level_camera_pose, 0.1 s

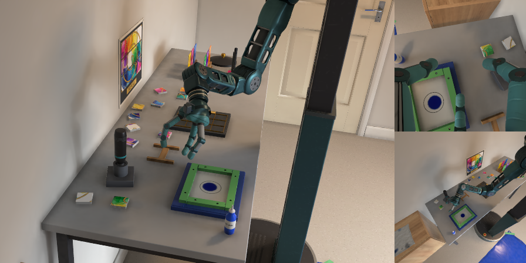R 4 728 1219, -32 83 -45, -63 16 76, 86, tips 0 -51 153, 44 26 152, -44 26 153. Base. Camera 916, 4 48 88, 100 -8 0
R501682555468583455437516576086t500500500i500500500m500500500 B500500500

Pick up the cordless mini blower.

R491678560464583458461527588086
